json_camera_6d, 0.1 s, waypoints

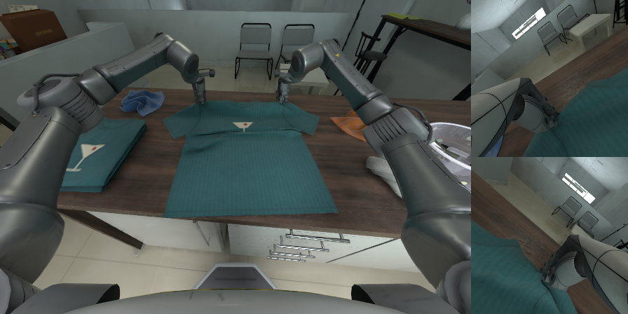R 210 -266 737, 0 65 76, -3 -76 65, 0, tips 17 44 134, 27 54 136, 8 54 136, -11 51 132. L -154 -263 733, 0 65 76, 4 76 -65, 0, tips 17 -40 135, 25 -52 135, 7 -52 136, -11 -51 132. Base. Head 0 49. Camera 1293, 0 -66 -75
{"right": {"position": [0.210, -0.266, 0.737], "rotation": [-1.000, 0.022, -0.019, -0.029, -0.761, 0.649], "gripper": 0.000, "thumb": [0.017, 0.044, 0.134], "index": [0.027, 0.054, 0.136], "middle": [0.008, 0.054, 0.136], "ring": [-0.011, 0.051, 0.132]}, "left": {"position": [-0.154, -0.263, 0.733], "rotation": [0.999, -0.033, 0.025, 0.041, 0.758, -0.651], "gripper": 0.000, "thumb": [0.017, -0.040, 0.135], "index": [0.025, -0.052, 0.135], "middle": [0.007, -0.052, 0.136], "ring": [-0.011, -0.051, 0.132]}, "base": [0.000, 0.000, 0.000], "head": [0.001, 0.849]}

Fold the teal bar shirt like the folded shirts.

{"right": {"position": [0.209, -0.271, 0.713], "rotation": [-0.999, 0.027, -0.023, -0.036, -0.752, 0.658], "gripper": 0.000, "thumb": [0.023, 0.084, 0.111], "index": [0.019, 0.031, 0.124], "middle": [0.005, 0.040, 0.128], "ring": [-0.011, 0.052, 0.132]}, "left": {"position": [-0.155, -0.269, 0.712], "rotation": [0.999, -0.022, 0.025, 0.033, 0.756, -0.653], "gripper": 0.000, "thumb": [0.023, -0.084, 0.111], "index": [0.018, -0.029, 0.123], "middle": [0.005, -0.038, 0.128], "ring": [-0.011, -0.052, 0.132]}, "base": [0.001, 0.000, 0.000], "head": [0.014, 0.841]}
